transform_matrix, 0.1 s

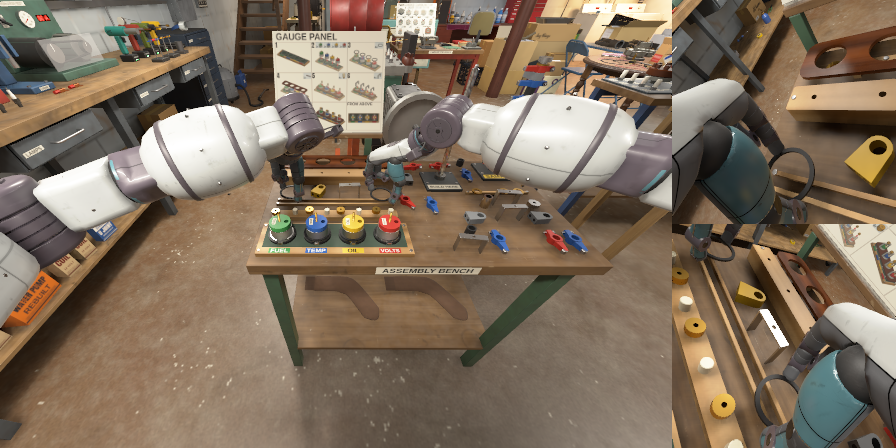R 832 -126 43, 1 0 -100, 74 67 1, 37, tips 21 17 153, 21 94 154, 8 54 86. L 834 131 47, 0 0 -100, -76 -65 0, 36, tips 22 -19 153, 21 -97 154, 9 -54 84. Base. Head 0 43. Camera 264 0 447, 73 0 -68, 0 -100 0
right matrix: -0.673 0.740 0.012 0.832 0.740 0.673 0.003 -0.126 -0.006 0.011 -1.000 0.043; gripper: 0.037; thumb: 0.021 0.017 0.153; index: 0.021 0.094 0.154; middle: 0.008 0.054 0.086
left matrix: 0.646 -0.763 0.002 0.834 -0.763 -0.646 -0.001 0.131 0.002 -0.002 -1.000 0.047; gripper: 0.036; thumb: 0.022 -0.019 0.153; index: 0.021 -0.097 0.154; middle: 0.009 -0.054 0.084
base: 0.000 0.000 0.000
head: 0.001 0.750

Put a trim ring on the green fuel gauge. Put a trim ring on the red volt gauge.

right matrix: -0.676 0.737 0.012 0.818 0.737 0.676 0.003 -0.126 -0.006 0.011 -1.000 0.087; gripper: 0.022; thumb: 0.022 0.026 0.152; index: 0.023 0.086 0.153; middle: 0.008 0.054 0.083
left matrix: 0.597 -0.802 0.003 0.829 -0.802 -0.597 -0.001 0.131 0.002 -0.002 -1.000 0.096; gripper: 0.021; thumb: 0.022 -0.028 0.152; index: 0.022 -0.089 0.154; middle: 0.009 -0.054 0.081
